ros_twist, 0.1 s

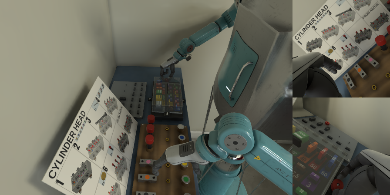R 326 -360 36, -1 25 -97, 100 3 0, 8, tips 10 30 123, 15 63 125, 7 45 64. L 306 274 147, -3 0 -100, -100 0 3, 96, tips 15 12 123, 21 -106 124, 4 -106 125. Base. Camera 374 547 647, 6 -76 -64, -100 -8 0

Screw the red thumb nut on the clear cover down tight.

right_twist: {linear: {x: 0.000, y: 0.000, z: 0.000}, angular: {x: 0.00, y: 0.01, z: -0.67}}
right_gripper: {position: 0.000}
right_thumb: {thumb_x: 0.018, thumb_y: 0.002, thumb_z: -0.002}
right_index: {index_x: 0.000, index_y: 0.000, index_z: 0.000}
right_middle: {middle_x: 0.000, middle_y: 0.000, middle_z: 0.000}
left_twist: {linear: {x: 0.000, y: 0.000, z: 0.000}, angular: {x: 0.00, y: 0.00, z: 0.00}}
left_gripper: {position: 0.096}
left_thumb: {thumb_x: 0.000, thumb_y: 0.000, thumb_z: 0.000}
left_index: {index_x: 0.000, index_y: 0.000, index_z: 0.000}
left_middle: {middle_x: 0.000, middle_y: 0.000, middle_z: 0.000}
cmd_vel: {linear: {x: 0.000, y: 0.000}, angular: {z: 0.00}}
